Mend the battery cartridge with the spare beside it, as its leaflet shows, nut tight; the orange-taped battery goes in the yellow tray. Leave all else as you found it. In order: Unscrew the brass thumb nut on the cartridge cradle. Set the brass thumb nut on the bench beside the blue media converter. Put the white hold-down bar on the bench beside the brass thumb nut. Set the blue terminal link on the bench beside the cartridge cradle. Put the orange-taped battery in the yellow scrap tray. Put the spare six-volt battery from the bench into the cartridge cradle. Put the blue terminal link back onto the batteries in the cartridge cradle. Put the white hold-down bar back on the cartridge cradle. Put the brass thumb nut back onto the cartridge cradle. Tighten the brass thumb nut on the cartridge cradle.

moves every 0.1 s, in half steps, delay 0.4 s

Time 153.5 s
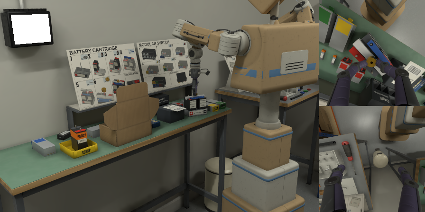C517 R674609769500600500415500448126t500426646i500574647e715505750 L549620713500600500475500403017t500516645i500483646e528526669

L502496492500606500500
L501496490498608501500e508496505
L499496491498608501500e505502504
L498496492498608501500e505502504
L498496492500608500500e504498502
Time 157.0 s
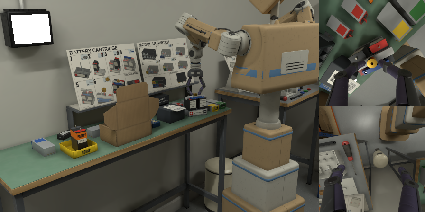C517 R674609770500600500415500448126t500426646i500574647e715505750 L550620713500600500600500502032t500524646i500476647e532520670

L500498496500394500500
L500498496500394500500
L499498498500398500500e499514503
L501498497500398500500e501502502
L501498497500398500500
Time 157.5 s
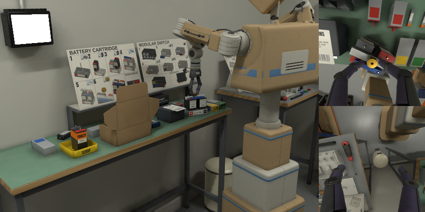C517 R674609770500600500415500448126t500426646i500574647e715505750 L549620713500600500555500584033t500525646i500475647e529525669

L500496496500394500500e501506502
L500498496500394500500e505500504
L500498496500394500500e505500504
L501498497500396500500e505498504
L500498496500394500500e500498500
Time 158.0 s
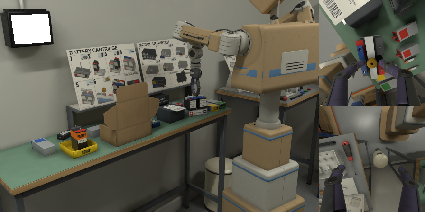C517 R674609770500600500415500448126t500426646i500574647e715505750 L549620713500600500471500596033t500525646i500475647e528529669

L501496497502396499500e504496502
L501498497502398499500
L498498497500394500500e501502502
L498498497500396500500
L501496497500396500500e504496502
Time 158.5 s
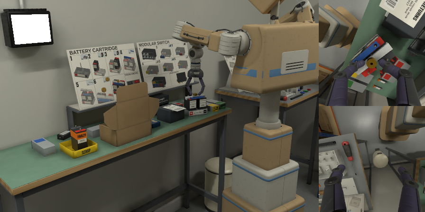C517 R674609770500600500415500448126t500426646i500574647e715505750 L549620713500600500402500519033t500525646i500475647e528528669

L500498496499396498500
L500498496500394500500e500498500
L500498496500398500500
L501496497502398499500e501504502
L498498497502394499500e500500500
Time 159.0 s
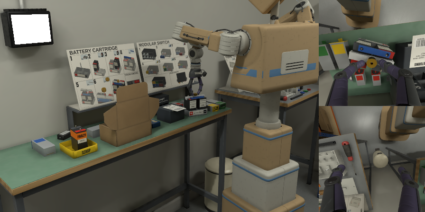C517 R674609770500600500415500448126t500426646i500574647e715505750 L549620713500600500428500430033t500525646i500475647e528528669

L498498497500394500500
L501498497500404500500
L500498496500438500500e501506502
hold
hold
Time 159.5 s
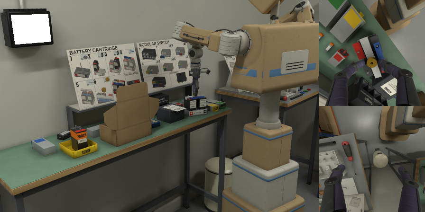C517 R674609770500600500415500448126t500426646i500574647e715505750 L549620713500600500518500402033t500525646i500475647e528529669

hold
Lt500496500i500505500
hold
Lt500496500i500505500
Lt500496500i500505500
Lt500496500i500505500
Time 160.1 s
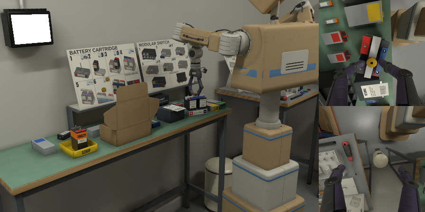C517 R674609769500600500415500448126t500426646i500574647e715505750 L549620713500600500560500420033t500525646i500475647e527530669

Lt500499500i500502500
Lt500484493i500524489
Lt500470483i500543472
L501498497500506500500t500461474i500553456
L501496497500542500500i500552458
L502496499502584499500
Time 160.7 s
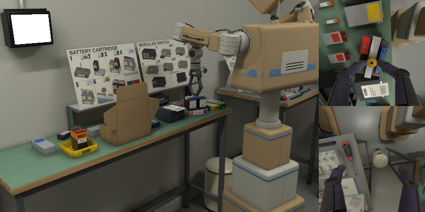C517 R674609769500600500415500448126t500426646i500574647e715505750 L549620713500600500560500420023t500520646i500481647e527530669

L502496499502604499500t500463476
L503494498500606500500
L503494498500606500500e513478506
L505496497500606500500
L504494495500606500500
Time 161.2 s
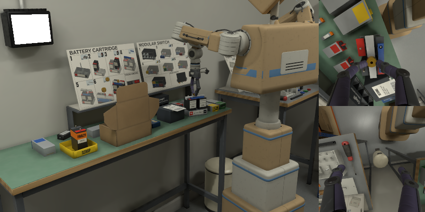C517 R674609769500600500415500448126t500426646i500574647e715505750 L549621713500600500523500403017t500517644i500483645e527529669

L504496495500606500500e516478507
L503496493500606500500
L503494493498606501500
L502496492498606501500e510494505
L500496493500606500500
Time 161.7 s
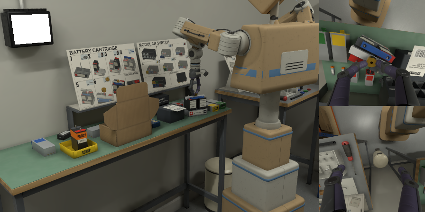C517 R674609770500600500415500448126t500426646i500574647e715505750 L549621714500600501432500427017t500517644i500483645e529524669

L499496491500606500500e501502502
L498496492498606501500e502504503
L498496492498606501500e502504503
L496496493501606502500e502504503
L495496491501606502500e501502502
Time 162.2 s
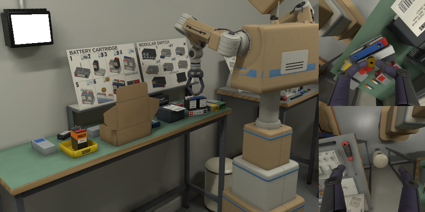C517 R675609770500600500415500448126t500426646i500574647e715505750 L550620714500600501402500517017t500517644i500483645e532520670

L495496491501606502500e500500500
L493496492499604503500e504500502
L494496494499604503500e501502502
L492494495500606500500e504498502
L492496495500608500500e501500502
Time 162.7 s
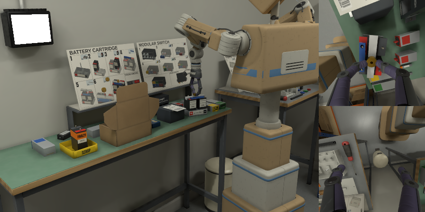C517 R675609769500600500415500448126t500426646i500574647e715505750 L550621714500600500452500588017t500517644i500483645e532520670

L493496497501606502500e501502502
L492494498501606502500e500502500
L493494500501604502500
L493496500503606501500e501502502
L496494500503606501500
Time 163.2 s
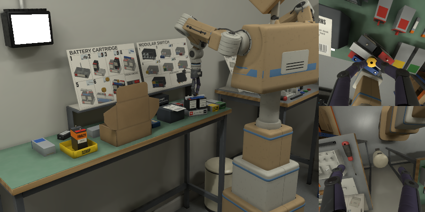C517 R674609769500600500415500448126t500426646i500574647e714505750 L550621713501600500546500589017t500517644i500483645e532520670

L496496500502606499500e501502502
L497496502500606500500
L498494501500600500500
L499494503503562501500
hold
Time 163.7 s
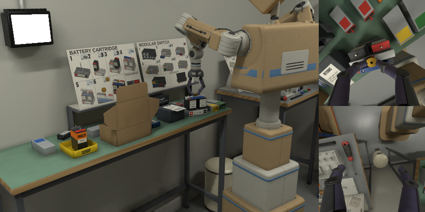C517 R674609769500600500415500448126t500426646i500574647e714505750 L550621713500600500600500501017t500517644i500483645e532520670

L501494502502504499500
hold
hold
L501494502500494500500t500471484i500543472
L501494502500490500500t500489496i500517494
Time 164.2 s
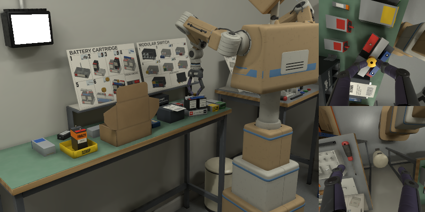C517 R674609769500600500415500448126t500426646i500574647e715505750 L549621713500600500584500446017t500517644i500483645e533518670

L501496502502488499500t500501500i500499500
L501496502502480499500t500503500i500497500
L500496500502448499500t500503500i500497500
L499496498500414500500
L500498496500398500500
L500498496500396500500
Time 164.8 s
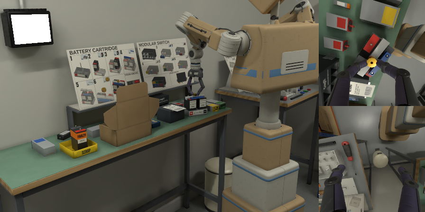C517 R674609769500600500415500448126t500426646i500574647e715505750 L549621713500600500586500450020t500519645i500482646e533518670

L500498496500396500500
L500498496500396500500t500501500i500497500
L500498496500394500500
L501498497500394500500
L501498497500396500500t500502501
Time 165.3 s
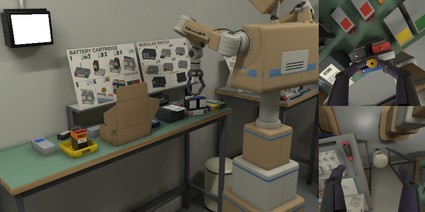C517 R675609770500600500415500448126t500426646i500574647e715505750 L549620713500600500599500512026t500522645i500479646e530522669

L500498496500396500500i500499501
L500498496500396500500t500502501e501502502
L500498496500396500500
L501496497500398500500e504496502
L498498497500396500500
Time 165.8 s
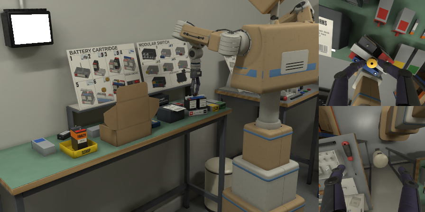C517 R674609770500600500415500448126t500426646i500574647e715505750 L550620713500600500537500593029t500523645i500477646e528528669

L499498498500398500500e505500504
L501498497500396500500
L500498496500396500500e505500504
L500498496500396500500e504496502
L500496496500398500500
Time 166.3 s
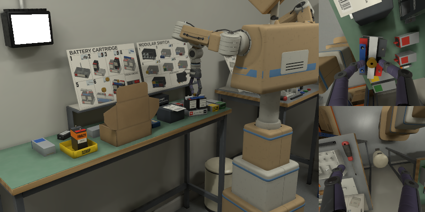C517 R675609769500600500415500448126t500426646i500574647e715505750 L549620713500600500444500583032t500525646i500476647e528529669

L500498496502394499500e501504502
L498498497502396499500e500498500
L498496497500396500500e504496502
L501498497499396498500
L501498497500398500500e501502502
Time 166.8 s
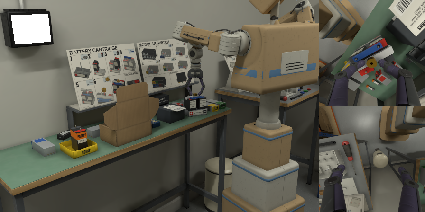C517 R674609769500600500415500448126t500426646i500574647e715505750 L550620713500600500400500500032t500525646i500476647e528529669

L500498496500398500500e505498504
L500498496500394500500e504494502
L500498496502396499500
L501496497502396499500
L500498496500394500500e498514501
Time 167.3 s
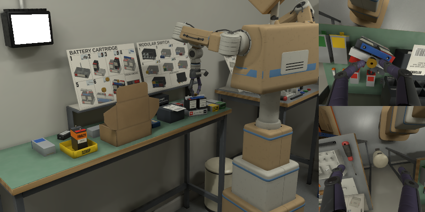C517 R674609770500600500415500448126t500426646i500574647e715505750 L549620713500600500443500418032t500525646i500476647e528529669

L498498497500404500500e505500504
L501498497500440500500
hold
hold
hold
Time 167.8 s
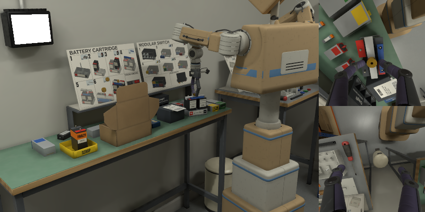C517 R674609769500600500415500448126t500426646i500574647e715505750 L550620713500600500528500404032t500525646i500476647e527531669

Lt500495500i500506500
hold
Lt500495500i500506500
Lt500495500i500506500
Lt500493498i500512496
Lt500477489i500534482
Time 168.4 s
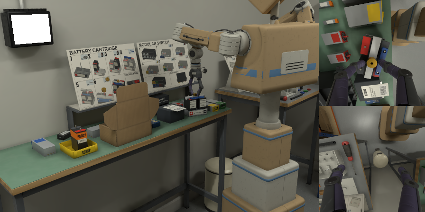C517 R674609769500600500415500448126t500426646i500574647e715505750 L550620713500600500560500420031t500524646i500477647e527530669

Lt500464477i500550462
Lt500461473i500553455
L498496497500522500500t500461474i500553456
L498496497500564500500e507484503
L499496498500596500500
L499494498500604500500t500462475
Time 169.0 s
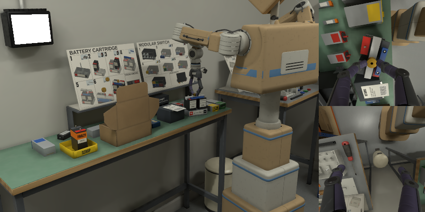C517 R674609770500600500415500448126t500426646i500574647e715505750 L550621713500600500560500420018t500518645i500483646e527530669

L499494498500608500500e508480502
L499496498500608500500
L501496497500604500500e512478504
L501496497500604500500
L501494497500604500500
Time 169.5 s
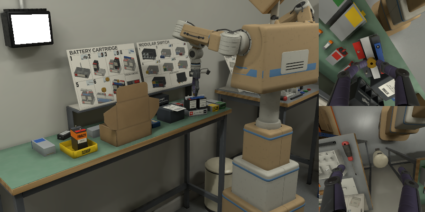C517 R675609769500600500415500448126t500426646i500574647e715505750 L550621713500600500514500401017t500517645i500483646e529527669

L500494496500606500500
L500496496500606500500
L500496496500606500500e508498505
L500494496500606500500e501504502
L500496496501608502500e498506501
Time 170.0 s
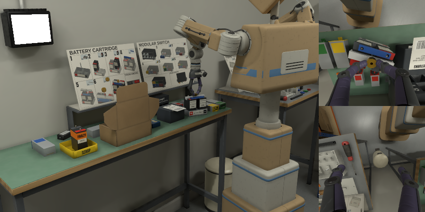C517 R674609770500600500415500448126t500426646i500574647e715505750 L549621713500600500419500442017t500517645i500483646e531522670

L500496496501606502500
L500496496500606500500e504500502
L500496496500608500500
L500496496500604500500e501504502
L500496496501604502500
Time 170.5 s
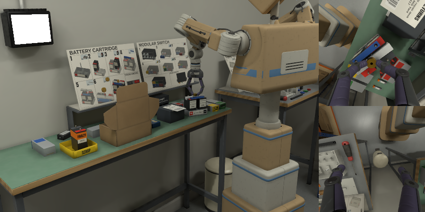C517 R674609770500600500415500448126t500426646i500574647e715505750 L549621713500600500407500536017t500517645i500483646e532521670

L498496497501604502500e502504503
L498496497500604500500e498506501
L497494495500606500500e497504499
L497496495502608499500
L498496497503606501500e504498502
